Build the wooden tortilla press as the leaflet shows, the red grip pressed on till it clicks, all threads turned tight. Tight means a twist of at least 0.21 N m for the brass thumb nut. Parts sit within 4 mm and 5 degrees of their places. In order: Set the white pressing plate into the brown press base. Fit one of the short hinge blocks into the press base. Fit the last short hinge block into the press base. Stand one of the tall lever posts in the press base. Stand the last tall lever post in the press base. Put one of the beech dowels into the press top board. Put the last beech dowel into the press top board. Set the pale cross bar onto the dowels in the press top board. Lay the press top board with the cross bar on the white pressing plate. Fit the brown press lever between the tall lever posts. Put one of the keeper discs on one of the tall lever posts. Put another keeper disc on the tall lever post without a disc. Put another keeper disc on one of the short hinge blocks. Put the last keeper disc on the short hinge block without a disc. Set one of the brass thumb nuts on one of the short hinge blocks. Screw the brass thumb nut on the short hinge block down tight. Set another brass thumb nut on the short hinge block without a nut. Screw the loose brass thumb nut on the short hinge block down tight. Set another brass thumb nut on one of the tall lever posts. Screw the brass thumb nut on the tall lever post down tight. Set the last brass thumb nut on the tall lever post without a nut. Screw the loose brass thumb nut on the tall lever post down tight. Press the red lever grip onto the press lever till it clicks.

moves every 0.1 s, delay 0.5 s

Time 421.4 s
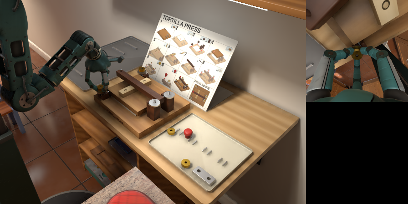C537 R444659491500600500461500408021t500482651i515509652m482511652e392623424

Rt500499499i501500499m499501499
R498501498t500497499i502501499m497502499
Rt500497500m498501500
Rt500498500
Ri502501500
Rt500499501
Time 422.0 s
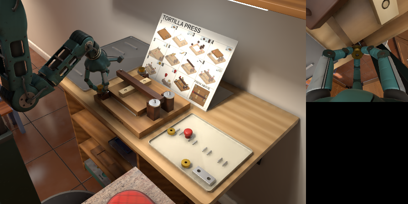C537 R443659491500600500461500408027t500479651i518511652m480512653e392623424

R499501499500493500500i502501501
R499501499500485500500t500498501
R499502499500475500500
R499502499500467500500
R500501499500461500500
R500501499500459500500
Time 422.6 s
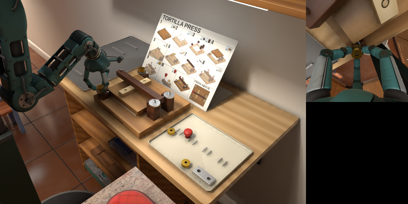C537 R443659491500600500462500408033t500476651i521512652m478513652e392623425

R500501499500462500500
R500501499500467500500
R499501499500475500500
R499501499500481501500
R499500499500490501500
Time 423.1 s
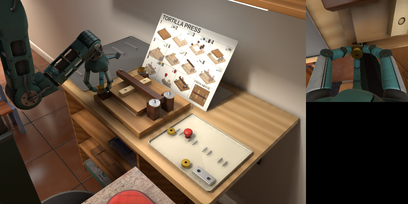C537 R443659490500600500507500400034t500475652i522513653m478513652e394624429

hold
R499501498500500500500
hold
hold
R499501499t500501500i498499500m502499500
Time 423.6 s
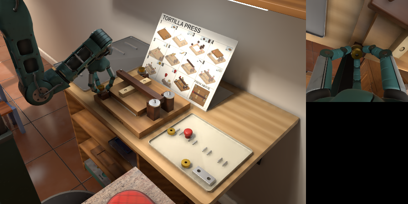C537 R443659491500600500558500418034t500475652i522513653m478513652e401624435

Rt500504500i495497500m504498500
Rm504498500
Rt500504501i495497500m504497500
Rt500499500i495497500m505497500
Rt500503499i495497498m505497498
Rt500515493i482489489m518489489
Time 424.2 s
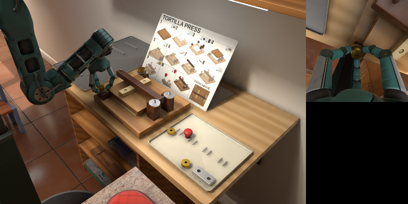C537 R443659490500600500560500420033t500475652i521512653m479512652e401624435

Rt500525487i470483478m529483479
Rt500528484i467481473m533481474
Rt500526485i467481474m532481476
hold
hold
R499500499500501500500
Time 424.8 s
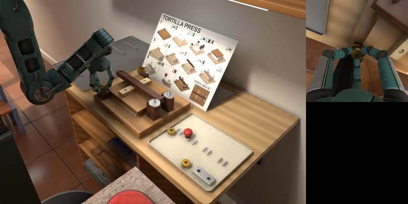C537 R443659490500600500560500420023t500479652i516509653m483510652e401624436

R499500499500509500500
R500500499500518500500
R499500499500528500500
R499500498500536500500
R498500498501537500500
R497500497501534500500
R496500498500526499500t500523487i470483476m535480474
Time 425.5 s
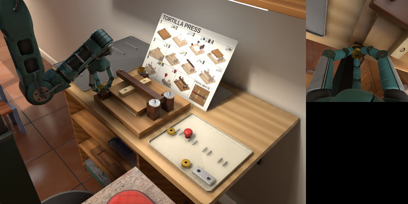C537 R443659491500600500554500416022t500480651i516509652m483510652e401624435

R496500498500519499500
R496500498500512500500
hold
hold
Rt500519490i474486482m529483481
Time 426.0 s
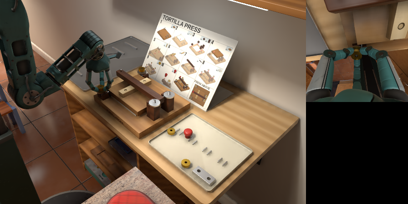C537 R444659491500600500500500400021t500482651i514508651m481511653e394624429

Rt500508497i489494495m512493495
Rt500499500i500500501m499500500
Ri501500500
Rt500499499i501500499m498501500
R498502499500501500500t500499500i501500499m498501500
Rt500497500i501501499m497502500
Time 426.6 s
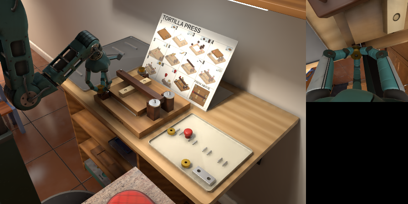C537 R444659490500600500488500401022t500481651i515508651m481511652e393623427

hold
Rt500499500i501500499
Rt500501500
hold
hold
